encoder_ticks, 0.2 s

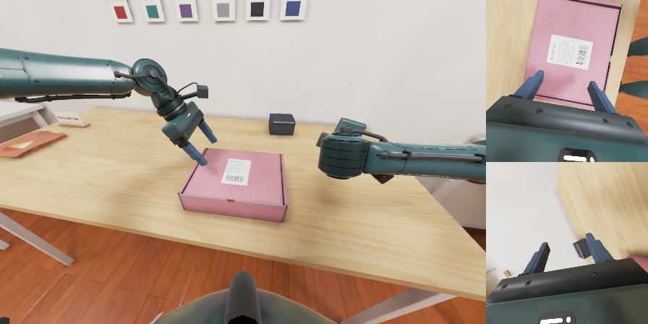R joints 96 49 -93 132 27 -112 16, 492 -258 965, 80 -49 -35, -24 27 -93, 70. L joints 124 37 -121 92 -43 59 -62, 499 99 933, 4 -48 -88, -98 16 -14, 85. Torso joints 247. Base. Head 0 38. Camera 116 0 1188, 79 0 -62, 0 -100 0
3142,2609,988,3549,2352,777,2233,70,3458,2465,666,3100,1559,2718,1338,85,247,0,0,2048,2048,2480

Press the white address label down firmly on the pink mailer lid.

3142,2609,988,3549,2352,777,2233,75,3468,2485,668,3102,1557,2734,1328,88,247,0,0,2048,2048,2482
